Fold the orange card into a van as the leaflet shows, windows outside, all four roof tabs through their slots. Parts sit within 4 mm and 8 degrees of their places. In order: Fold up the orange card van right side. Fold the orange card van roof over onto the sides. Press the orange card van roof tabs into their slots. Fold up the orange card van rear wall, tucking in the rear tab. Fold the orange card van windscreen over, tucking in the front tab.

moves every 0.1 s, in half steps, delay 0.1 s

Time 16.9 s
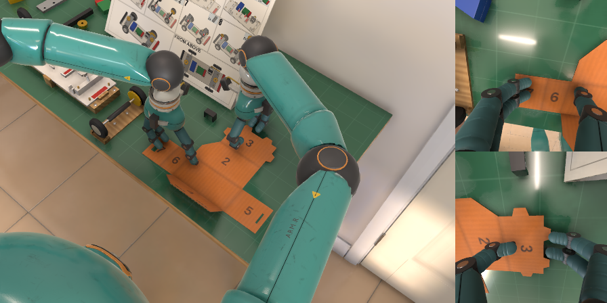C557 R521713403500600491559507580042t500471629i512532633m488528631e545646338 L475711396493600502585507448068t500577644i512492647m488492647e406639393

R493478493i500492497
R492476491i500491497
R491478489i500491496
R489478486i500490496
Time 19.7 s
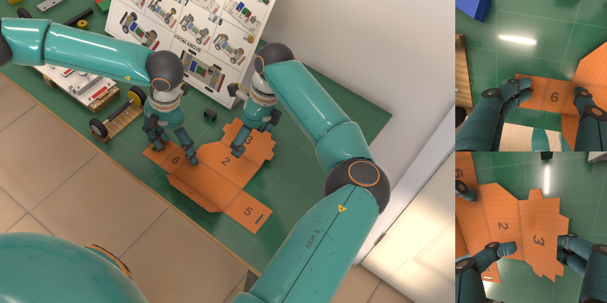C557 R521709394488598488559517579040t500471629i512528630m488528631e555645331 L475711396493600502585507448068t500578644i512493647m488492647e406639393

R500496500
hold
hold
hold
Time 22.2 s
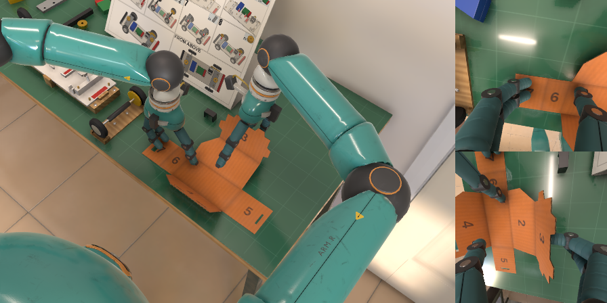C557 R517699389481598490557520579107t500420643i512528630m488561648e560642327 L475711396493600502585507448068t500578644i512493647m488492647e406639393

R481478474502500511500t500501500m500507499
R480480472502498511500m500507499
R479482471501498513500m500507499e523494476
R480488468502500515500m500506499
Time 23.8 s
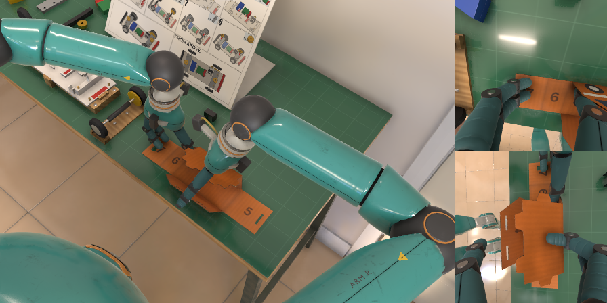C557 R499696366472595514558506581114t500422644i512528630m488576646e575641311 L475711396493600502585507447068t500578644i512493647m488492647e406639393

R491512494515506490500e496492505
R495506496
R499504498502500499500 Li500499500m500499499
Li500498500
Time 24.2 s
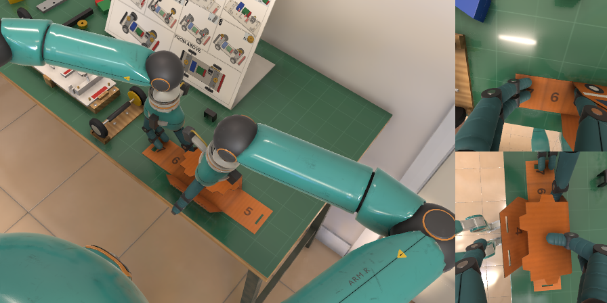C557 R498698364478595523561495579114t500422644i512528630m488576646e574640311 L475711396493600502585507447068t500578644i512493647m488492647e406639393

R501502502500500500500
Li500497501
Rt500503501
R500504500t500503501 Li500497502
R499508498t500503501
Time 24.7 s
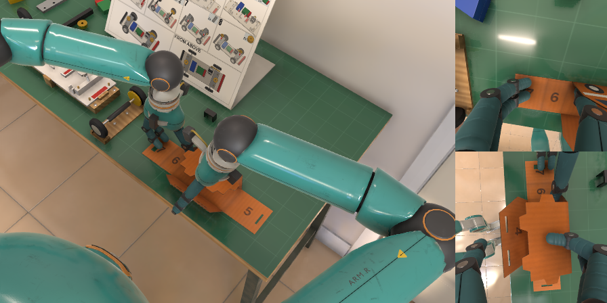C557 R498698364478595523561495579113t500422644i512528630m488576646e574640311 L475712396494600502585506447069t500578644i512492646m488492646e406639393

Rt500503501
Rt500503501 Li500499500
Rt500503501 Li500499501
Rt500502501
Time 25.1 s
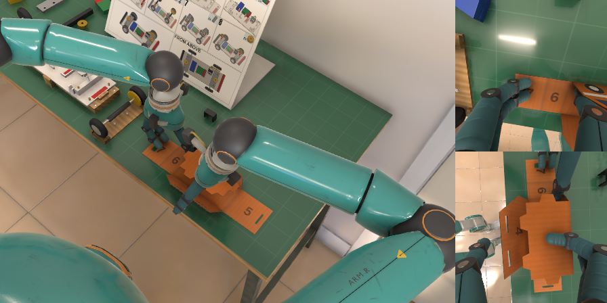C557 R497699364478595523561495579108t500427645i512528630m488576646e574641311 L475712396494600502585506447069t500578644i512492646m488492646e406639393

Rt500501499 Li500498501
Rt500507502 Li500498502
Rt500509503 Li500497502
Rt500509502
Rt500509502
Rt500509502
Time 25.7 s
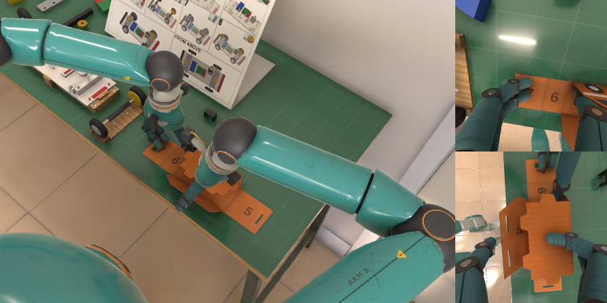C557 R497699364478595523561495579099t500436648i512528630m488576646e574641311 L475711396494600502585507448068t500578644i512493647m488492646e406639393

Rt500509502
Rt500510501
Rt500510501
Rt500510500
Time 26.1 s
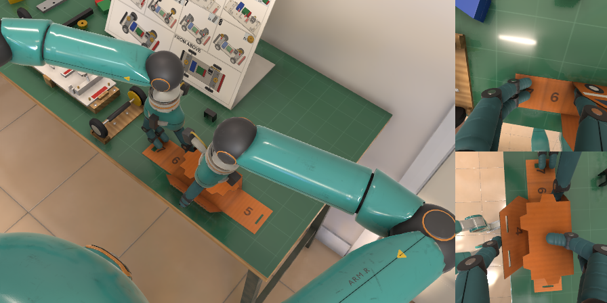C557 R497699364478595523561495579088t500447650i512528630m488576646e574641311 L475711396494600502585507448068t500578644i512493647m488492646e406639393

Rt500510500
Rt500511500
Rt500511499
Rt500511499
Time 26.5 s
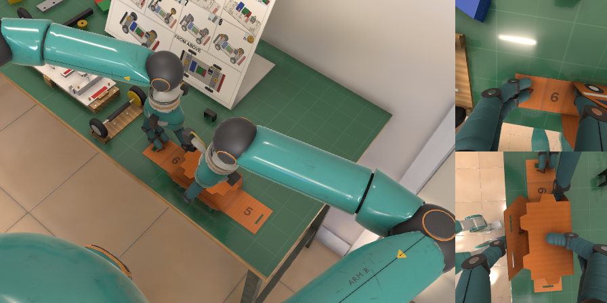C557 R497699364478595523561495579076t500459650i512528630m488576646e574641311 L475711396494600502585507448068t500578644i512493647m488492646e406639393

Rt500511498
Rt500511498
R501504502t500511497
Rt500511497
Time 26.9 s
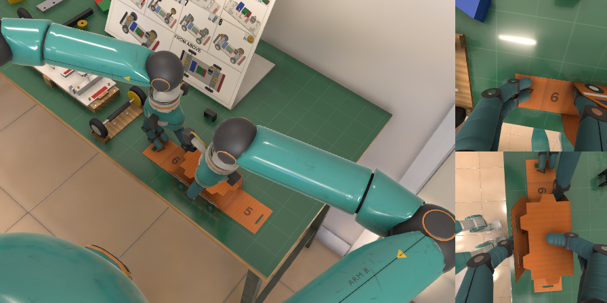C557 R497699364478595523561495579062t500473648i512528630m488576646e574641311 L475711396494600502585507448068t500578644i512493647m488492646e406639393

Rt500511496
Rt500510496
Rt500510496
Rt500510496
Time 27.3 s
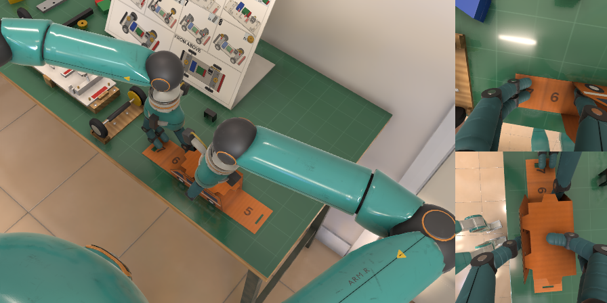C557 R497699364478595523561495579053t500483645i512528630m488576646e574641311 L475711396494600502585507448068t500578644i512493647m488492646e406639393

Rt500510496
Rt500510496m500498501
Rm500496502
hold
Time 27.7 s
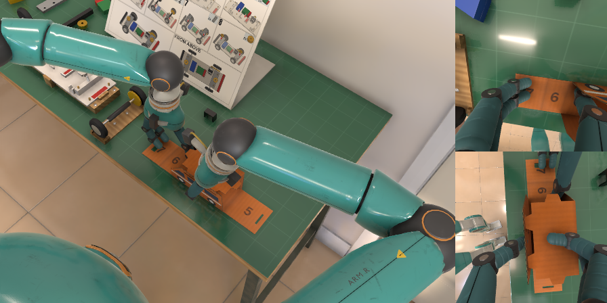C557 R497699364478595523561495579050t500486644i512529630m488578645e574641311 L475711396493600502585507448068t500578644i512493647m488492646e406639393

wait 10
R500500500
hold
R500502500
R500504500
R500506500
R501506502
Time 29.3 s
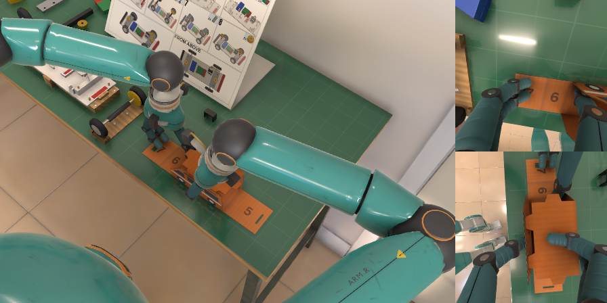C557 R497699364478595523561495579050t500487644i512529630m488579645e574641311 L475711396493600502585507448068t500578644i512493647m488492646e406639393

R501508502
R501510502
Rm500497501
R501510502m500497501
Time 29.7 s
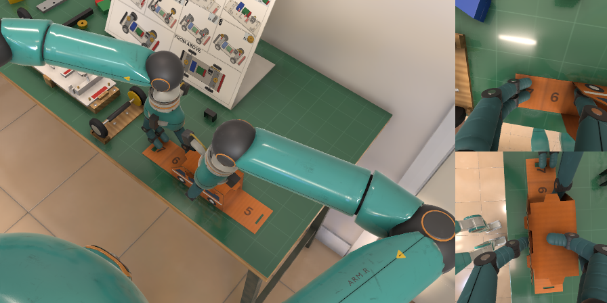C557 R497700364478595523561494579045t500491642i512528629m488577645e574641311 L475711396493600502585507448068t500578644i512493647m488492646e406639393

Rt500505498m500498501 Li500499500
Rt500505497m500497501 Li500498500
R500504500t500506497i500501502
R500500500 Li500497500
Li500497501
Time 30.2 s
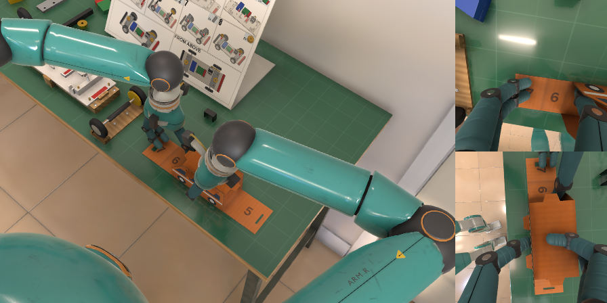C557 R497700364478595523561494579043t500493641i512528629m488576646e574642311 L475712396494600502585506448069t500578644i512492646m488492646e406639393

hold
R501502502
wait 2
R501500502t500503499i500500501m500499500 Li500501501
R501498502t500501500i500499500m500501500 Li500501502
R501496502t500498500i500502500m500500501
R501492502t500497499i500503501m500499500
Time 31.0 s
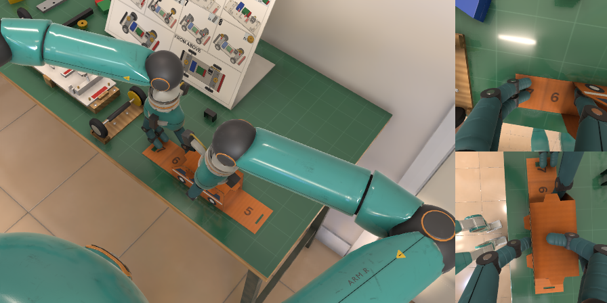C557 R497700364478595523561495579043t500493642i512528630m488577645e574641311 L475711396494600502585506448069t500578644i512492646m488492646e406639393

R502484503t500496499i500505503
R503476505499500498500t500490497i500508510m500499500 Li500499501
R506470513493500493500t500476493i500514515m500499501
R509470518487498487500t500474499i500517512
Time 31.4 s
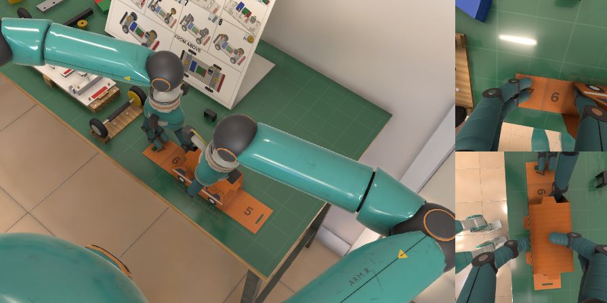C557 R498696364479595523561495579051t500487641i512534634m488576645e574639311 L475711396493600503585507448069t500578644i512493647m488492646e406639393

R511480524481498481500t500463507i500517506m500498501 L497510499
R513490525478498481500i500512502 L499506498
R511496521481500481500t500482504i500506501 L499502498i500499499
R509498518485500484500 L497496499i500498498
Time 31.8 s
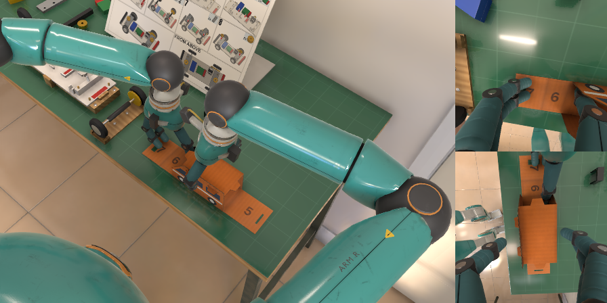C557 R500692368490599510560498580099t500448645i512555646m488575646e568635319 L475711396493600502585507448069t500578644i512493647m488492646e406639393

R506498513488500489500 L494488502
R504498507493500493500 L495484503i500499500
R502500503497500495500 L498490504i500500501
hold
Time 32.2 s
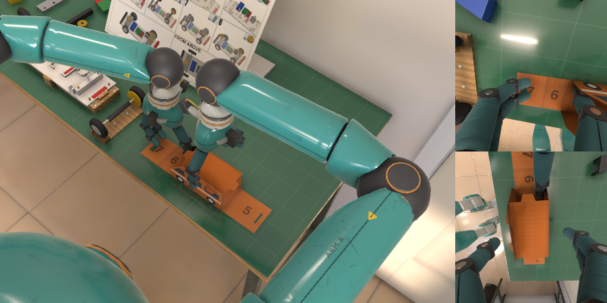C557 R502691371499600500560500580107t500442645i512557647m488574646e563633325 L474709396492600502585508448067t500576645i512491646m488492646e406638393

L500500500
Li500501500
hold
hold
R500500500
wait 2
Rm500498500
Rm500496500
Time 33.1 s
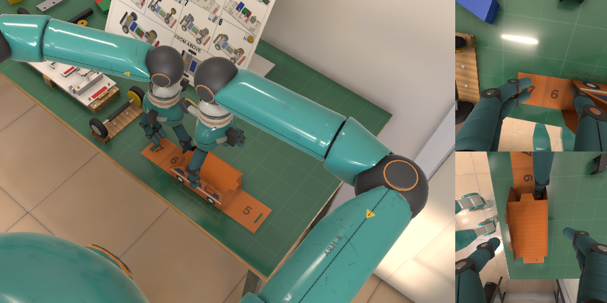C557 R502691371500600500560500580107t500442645i512557647m488574647e562633325 L474708396491600503585509448066t500575645i512492646m488492646e406638393

Rt500503500i500498500m500498500 L498500501t500499500i500502500m500501500
R500504500t500507500i500495500m500491500 L486484509t500495500i500504500m500504500
R498508501t500507500m500488500 L470464517500504496500t500494500m500504501
R498512501t500505500i500495500m500489500 L463452524499520479500t500487500
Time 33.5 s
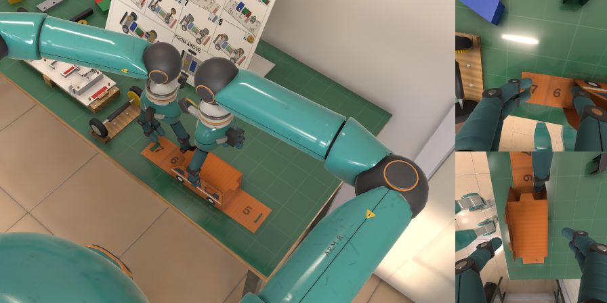C557 R502692371500600500560500580097t500446645i512554647m488566647e562633325 L472706397492600503585509447061t500572646i512494647m488493646e405637393

R498514501i500496500m500489500 L464452525498538459500t500485500m500502500
R498514501t500496500m500489500 L469458522497548447500t500485500
R498514501t500497500m500496500 L477466519498550444500t500487500
R500514500t500501500m500496500 L481472519498552444500t500489500
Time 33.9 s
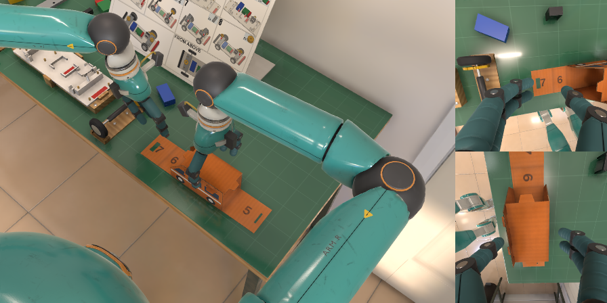C557 R502694371500600500560500580087t500447645i512550647m488552647e562635326 L465696402523597499564484425042t500555646i512496646m488496647e382634392

R500514500t500501500m500501500 L481474519499552446500t500492500
R500514500t500505500i500495500m500495500 L482474521499552446500t500494500
R498514501t500501500i500499500m500499500e498500501 L484474520498552444500t500495500
R499514503t500505500i500496500m500497500 L484474520498552444500t500496500
